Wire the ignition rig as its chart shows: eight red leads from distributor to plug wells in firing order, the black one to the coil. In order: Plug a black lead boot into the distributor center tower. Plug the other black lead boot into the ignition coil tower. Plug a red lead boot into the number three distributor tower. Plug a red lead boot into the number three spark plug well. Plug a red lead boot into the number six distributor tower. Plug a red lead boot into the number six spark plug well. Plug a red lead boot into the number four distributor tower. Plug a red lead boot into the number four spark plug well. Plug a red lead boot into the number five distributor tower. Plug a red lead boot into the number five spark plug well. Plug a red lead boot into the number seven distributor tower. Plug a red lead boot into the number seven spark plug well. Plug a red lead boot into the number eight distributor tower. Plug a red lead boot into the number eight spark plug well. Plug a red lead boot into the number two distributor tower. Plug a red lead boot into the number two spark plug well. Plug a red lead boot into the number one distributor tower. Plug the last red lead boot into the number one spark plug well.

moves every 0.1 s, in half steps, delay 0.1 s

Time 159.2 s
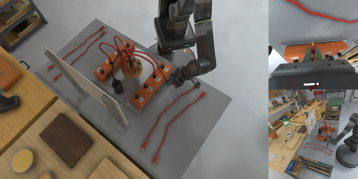C564 R521728364443581514456484412014e560630432

R404428488531492535500
R393436493534490535500
R401460497531490532500
R421484501525492526500
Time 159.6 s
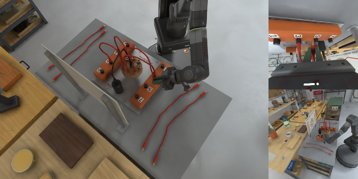C564 R501715362425561526465496407014e555635425

R452504501514496517500
R478512500506498508500
R494508502502498503500
hold
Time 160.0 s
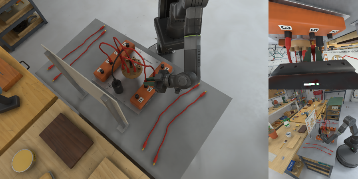C564 R494717362420552528467500406014e552638421

hold
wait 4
R499502503
R499508503
R499512503
